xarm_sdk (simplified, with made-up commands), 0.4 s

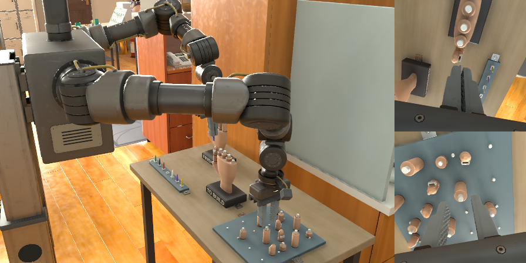R 518 -324 90, 0 0 -100, -99 -14 0, 30. L 510 18 230, 10 1 -99, -99 -14 -10, 2. Base. Camera -26 -1089 749, 36 85 -39, 92 -40 -1
right.set_servo_cartesian([517.8, -324.0, 89.6, 179.9, -0.1, -82.2])
right.set_gripper_position(232)
left.set_servo_cartesian([509.5, 18.1, 230.1, -174.1, 0.0, -82.0])
left.set_gripper_position(14)
base.move(0.0, 0.0, 0.0)

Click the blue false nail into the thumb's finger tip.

right.set_servo_cartesian([517.4, -324.2, 89.7, 179.9, -0.1, -82.2])
left.set_servo_cartesian([509.9, 18.3, 224.9, -174.1, 0.1, -82.0])
left.set_gripper_position(39)
base.move(0.1, 0.0, 0.0)
